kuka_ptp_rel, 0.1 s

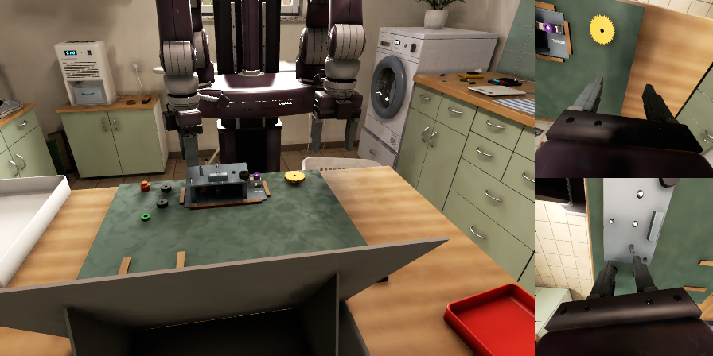R joints 1 22 7 137 -3 13 74, 327 -198 115, 1 -1 -100, 96 29 0, 34. L joints -9 9 30 109 2 31 7, 380 133 147, 0 -1 -100, 1 100 -1, 70. Torso joints 784. Base. Camera 1026 -135 444, -86 15 -49, 17 99 1

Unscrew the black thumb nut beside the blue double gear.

R: PTP_REL {A1 -4.30, A2 0.63, A3 -0.22, A4 -2.12, A5 -0.93, A6 1.84, A7 15.85}
L: PTP_REL {A1 0.04, A2 0.37, A3 -0.67, A4 0.46, A5 0.03, A6 -0.16, A7 -0.07}
